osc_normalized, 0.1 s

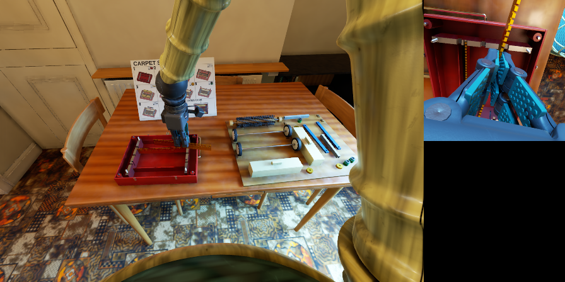R 606 30 914, 1 0 -100, -96 28 0, 2. Base. Head -8 44. Camera 131 -12 1372, 71 -11 -70, -15 -99 0

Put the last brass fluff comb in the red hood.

[-0.001, 0.141, -0.009, 0.001, 0.002, 0.058, 1.00, 0.000, 0.000, 0.000, 0.000, 0.000]
